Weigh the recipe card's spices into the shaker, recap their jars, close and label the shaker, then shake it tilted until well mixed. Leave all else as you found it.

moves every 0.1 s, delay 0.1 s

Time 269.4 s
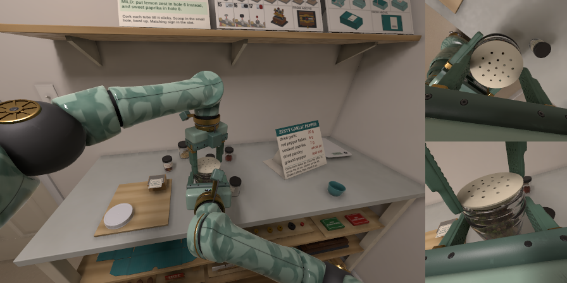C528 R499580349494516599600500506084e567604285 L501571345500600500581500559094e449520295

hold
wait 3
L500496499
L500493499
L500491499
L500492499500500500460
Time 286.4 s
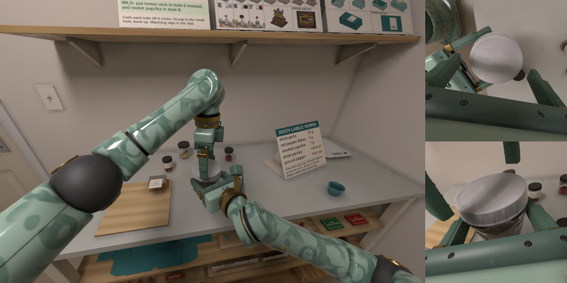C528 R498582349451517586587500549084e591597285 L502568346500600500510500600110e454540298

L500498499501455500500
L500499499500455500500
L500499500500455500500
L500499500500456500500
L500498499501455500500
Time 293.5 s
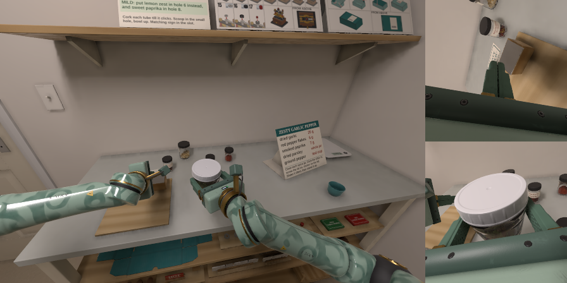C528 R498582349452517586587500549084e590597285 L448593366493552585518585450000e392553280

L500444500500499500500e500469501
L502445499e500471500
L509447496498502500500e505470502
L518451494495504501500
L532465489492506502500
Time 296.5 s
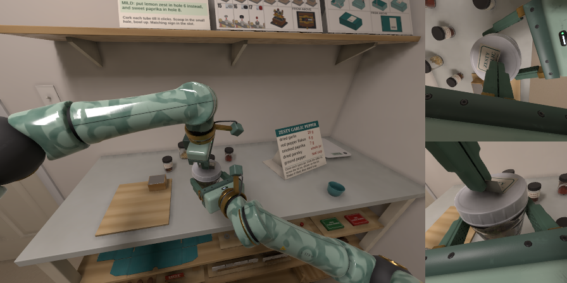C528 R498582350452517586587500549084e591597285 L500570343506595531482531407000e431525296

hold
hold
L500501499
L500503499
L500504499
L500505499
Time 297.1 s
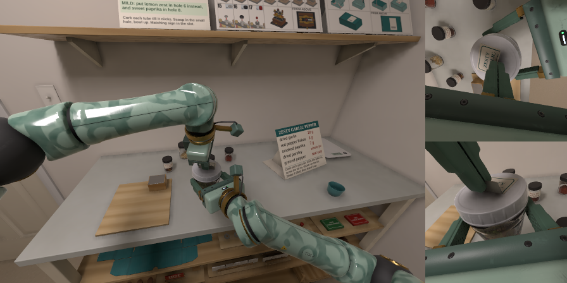C528 R498583350452518586587500549084e591597284 L500571344506595531482532407000e431526296

L500506499
R500498499 L500499499
hold
hold
hold
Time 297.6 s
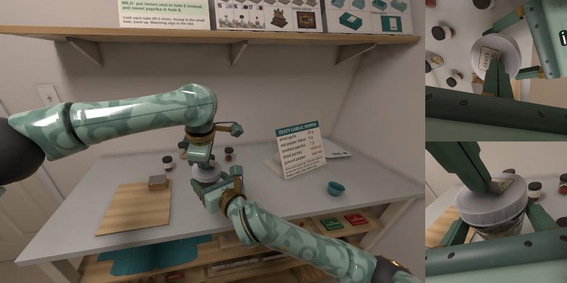C528 R498583349452517586587500549084e591597284 L500571343506595531482532407000e431526296

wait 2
L500498499500500500512
L500497499
L500496498
L500496497500500500508
L499495495
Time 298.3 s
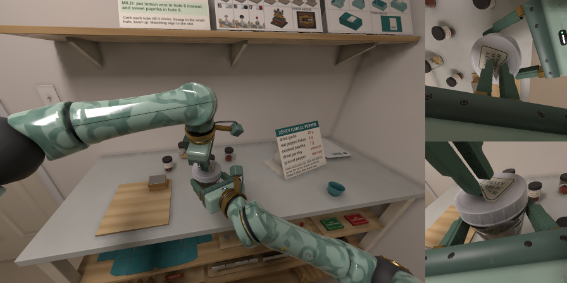C528 R498583349452517586587500549084e591597284 L500570343506595531482532407012e431525296

L499494492500500500512
L498493490
L498491489
L499488490
L499485492
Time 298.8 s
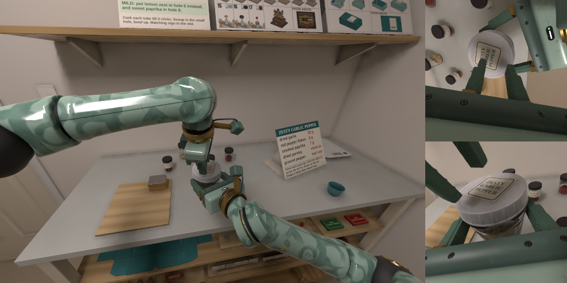C528 R498583349451517586587500549084e591597284 L499567339506595531482532407032e429522295

L499489495
hold
L500500499
hold
R500499499500500500500 L501500501500500500468
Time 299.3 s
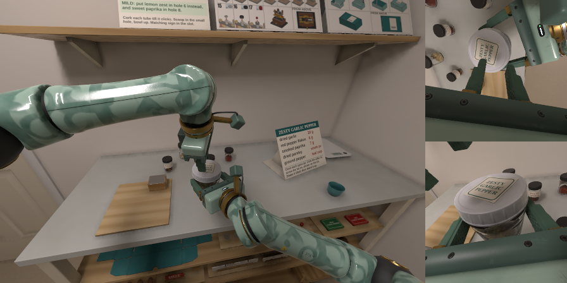C528 R498583349452517586587500549084e591597284 L499563337506595531482531407032e428520294

L502505509
L503510518
L504513522
L504513521
L503514514
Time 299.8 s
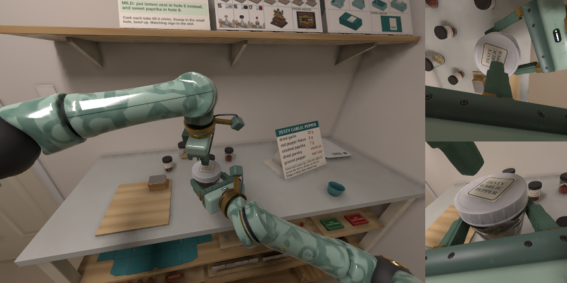C528 R498583349452518586587500549084e591597284 L501567345506595531482531407000e433525296

L502514506
L500509501
L500503500
L500500499500500500500
hold
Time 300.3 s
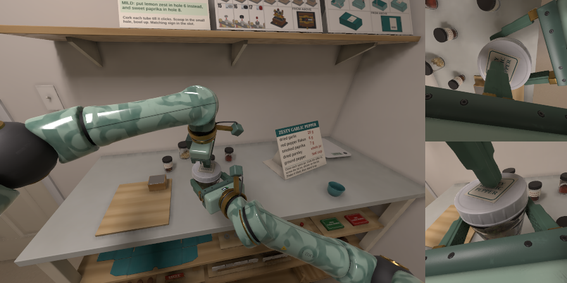C528 R498583349452518586587500549084e591597284 L501572348506595531482531407000e434528297

hold
hold
L500501500
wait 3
L500501499
L499501494
L498502490
L494502490
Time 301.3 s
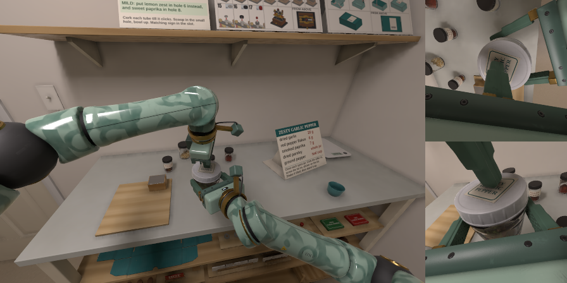C528 R498583349451518586587500550084e591597284 L501572347506595531482532407000e433527297

L490503493
L489503500
L490503507
L494501513
L499500515
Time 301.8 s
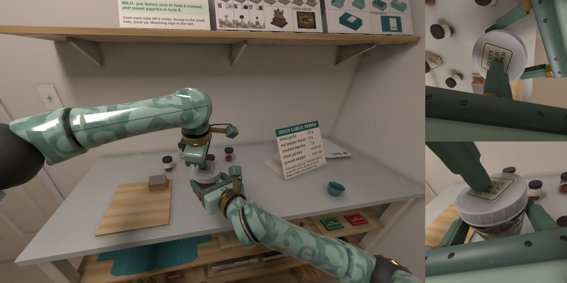C528 R498584350452519586587499549084e591597285 L498573347507595531482531407000e430528296

L504499513
L507499510
L512499505
L516499500
L518499495
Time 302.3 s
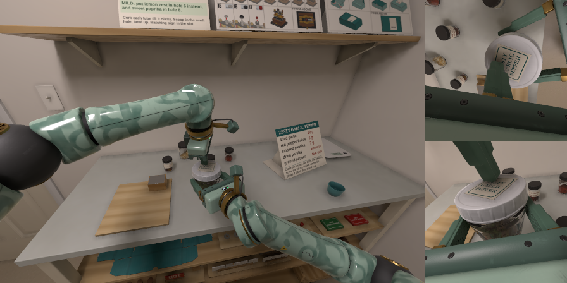C528 R498583350452518586587500549084e591597284 L500572352506595530482531407000e435529297

L515500491
L508501487
L502502483
L497503483
L494504485
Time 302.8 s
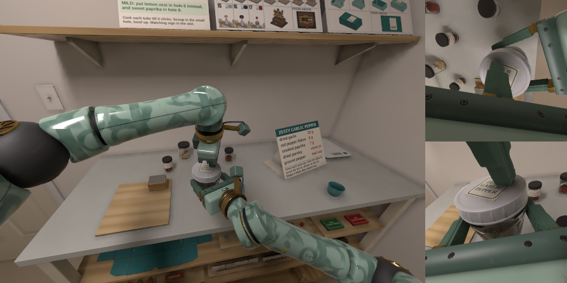C528 R498583349451517586587500549084e591597284 L505572347506595531482532407000e438528297

L496503490
hold
hold
hold
hold
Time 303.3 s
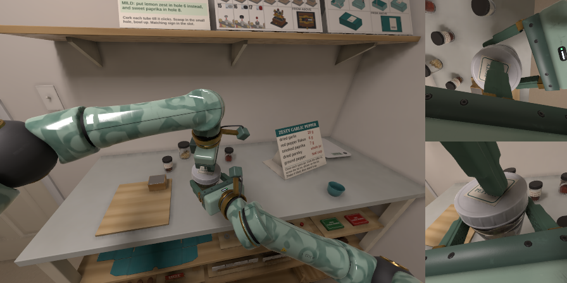C528 R498584349451518586587499550084e591597284 L504573344506595531482532407000e434527297

hold
L497489498
L493476497499500500540
L480473494500500500540
L466480489500500500540
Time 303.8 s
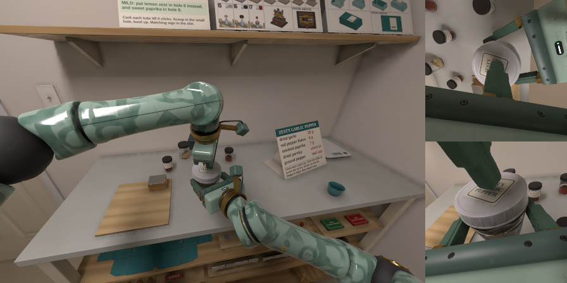C528 R498583349451517586587500549084e591597284 L503568343506595531482531407007e433524296

L454488486500500500527
R499499500500500499500 L449494485
R500494500503501495500 L448497484
R502489500506502490500 L448498483
R502484500509502487500 L447498483
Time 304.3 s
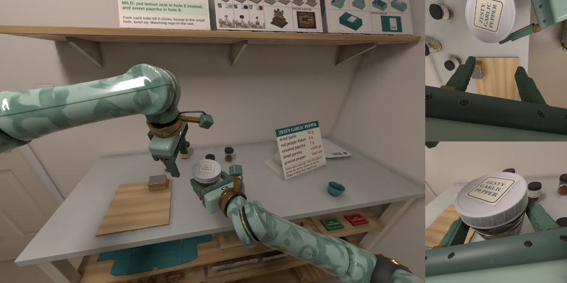C528 R498582350453518586587494549084e590595286 L477562336506595531482532407065e406522287

R501483500510502485500 L446498483
R501482500510502484500 L447498483
R501482500510502484500 L446498483
R502482500510502485500 L446498483
R502482499510502485500 L447498483
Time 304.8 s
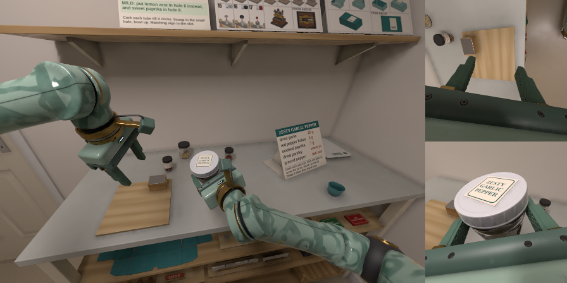C528 R499574350460515590583465543084e589590292 L452562329507595531482532407065e388525274

R502481500510502484500e497482514 L446499483
R501481500510502484500e496481514 L447499483
R501481500510502484500e496482512 L454499485
R501481500510502484500e496483510 L463498488
R502481500510503484500e496484510 L478499493499499501500
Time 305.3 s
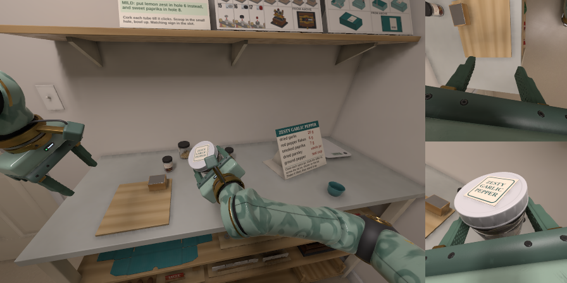C528 R500565350467509594570436531084e587581298 L426561321507595531482532407065e374531255

R502482500510503484500e497484509
R502483500510502485500e498484508 L500500500500500501500
R502482500510502485500
R501481499510502484500 L500499499
R500480500510502484500
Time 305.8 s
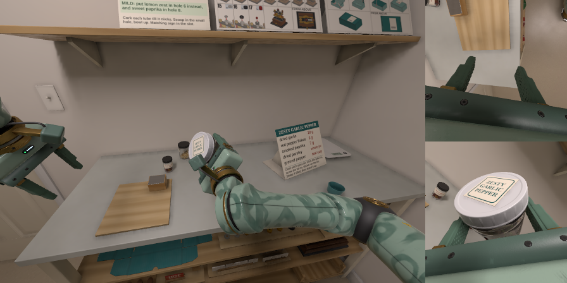C528 R501555350473500596546412513084e586571304 L421561320506595531482531407065e372532251

R501481500510502484500
R501482500510502484500
R501481499510502484500
R501481499510502485500e501481505
R501483499509502486500
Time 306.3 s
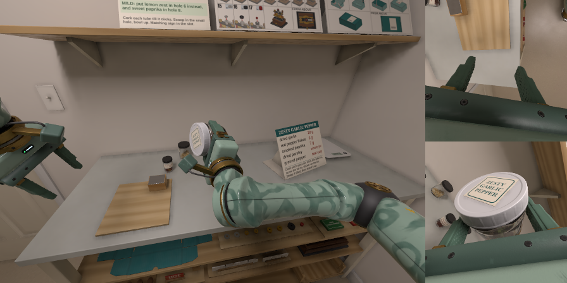C528 R501546350475490596518402495084e585563307 L420561320506595531482531407065e372532251

R501486499508501488500
R501491499504501493500
hold
R500498499501500500500
hold
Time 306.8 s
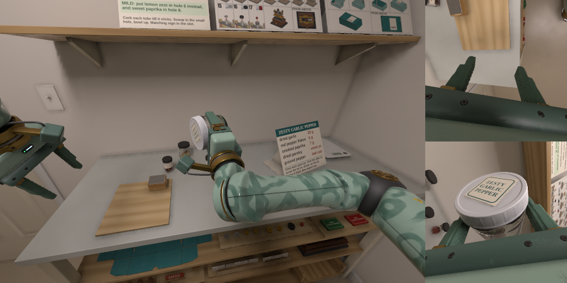C528 R501541350475486596503401486084e586559307 L420561320506595531482531407065e372532251

hold
hold
hold
R500516499
R500522499501500498500
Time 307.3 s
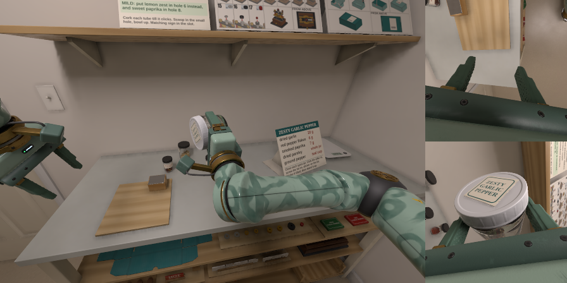C528 R501541350475485596504401485084e586561307 L420561320506595531482531407065e372532251

R500474501504502485500e499474505
R500431501507504472500e497438509
R499496498508505469500e500474503
R500577497508505471500e502525497
R501525500507503478500e501502500
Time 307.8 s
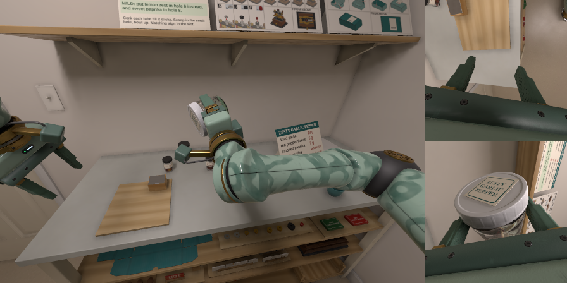C528 R501535351475486596471407479084e586549309 L421561320506595531482532407065e372532251

R500432501504502485500e500451503
R499475497e500480501
R499570494499499502500e500542497
R501524501497498511500e500522499 L501501501
R501432503494497518500e498472502
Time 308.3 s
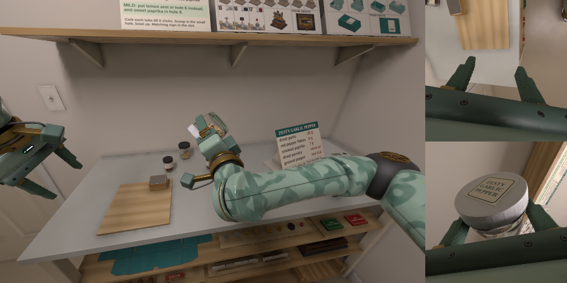C528 R501547351475485596451417474084e587552309 L420561320506595531482532407065e372532252

R499476497493496525500e500503499
R499569493492495531500e502562491
R501523500491495535500e499536496
R501434503490494536500e492481505
R499478497490494535500e497509498
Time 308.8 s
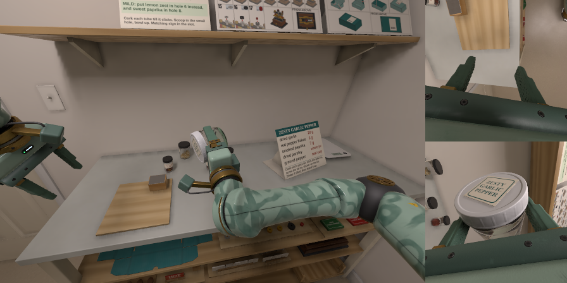C529 R501546351476485596498401484084e586561306 L420561319506595531482531407065e371532250

R499570494492495532500e504564482
R502525500493496528500e499534493
R502434503493496523500e489473511
R499477498495497515500e496495502
R498568494e508546481
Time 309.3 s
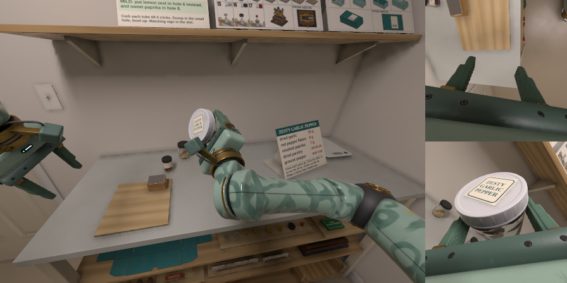C529 R501530351475485596555416501084e583564306 L420561320506595531482531407065e371532250

R501523499502501497500e503515495
R501433502502501489500e492452517
R498479498503502481500e500473509
R498570495507504475500e511526489
R502523500509505469500e506498499
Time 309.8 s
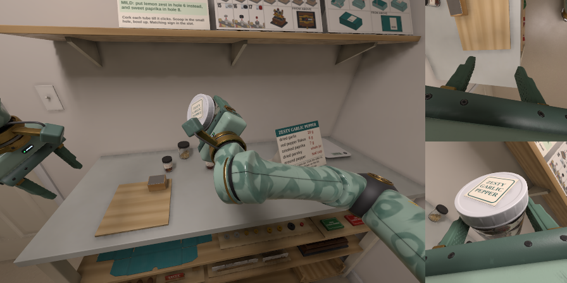C528 R501541351475486596539408496084e586568306 L421561320506595531482532407065e372532252

R502431502509505466500e497437514
R498478497508505463500e501461508
R498570495509505464500e505519495
R501523501509505468500e503496500
R501432503507504472500e499441506
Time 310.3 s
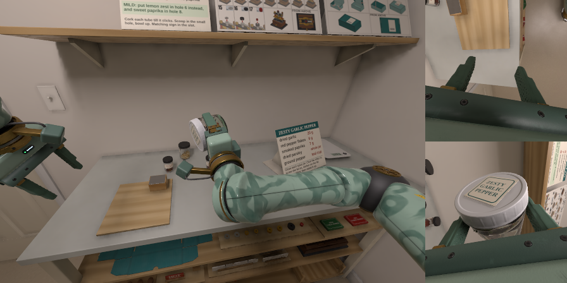C528 R501547351475485596482404480084e587559308 L421561320506595531482532407065e372532252

R499479497505503478500e499470503
R499570493504502485500e500532497
R501525500e500511500
R501433503499500502500e499461502
R499476497496498510500e500492500
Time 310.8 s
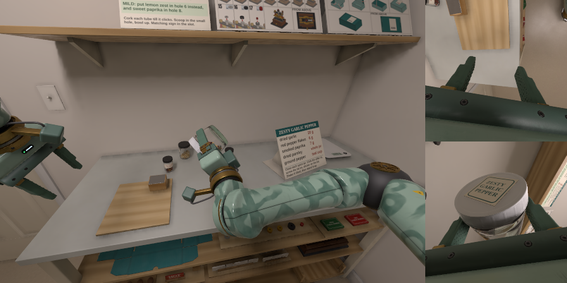C529 R501546350475484596450417474084e586552308 L420561319506595531482531407065e371532250

R499569494495497518500e501552495
R501523501493496526500e500530498
R501434503491495531500e496479504
R499478497490494534500e498510498
R499571494491494535500e503567485
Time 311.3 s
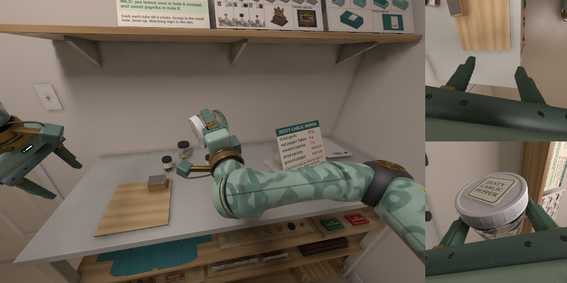C529 R501530350475485596491402482084e585553308 L420561320506595531482531407065e372532250

R502525500491495536500e499538493
R502435502490495533500e489480508
R499478498492495527500e495504500
R498570495495496522500e506557480
R501524500497498515500e501525493
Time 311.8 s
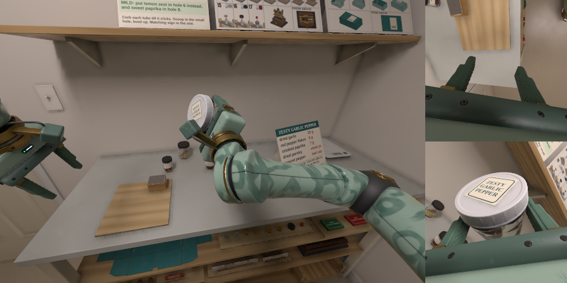C528 R501541351475486596548412499084e586572305 L421561320506595531482532407065e372532252

R502433502498499507500e489462515
R499478497499500497500e498484506
R498572494503502488500e511537484
R501540499508504474500e508512494
R501454502510505463500e499452514
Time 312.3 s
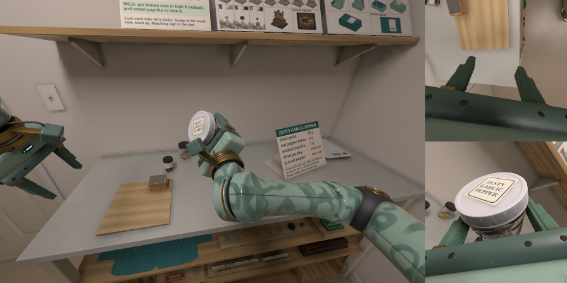C528 R501552350476486596546411498084e586571304 L420561320506595531482531407065e372532251

R499450498508505465500e499448515
R498501495505503476500e502485503
R501521500503502488500e503505498
hold
hold
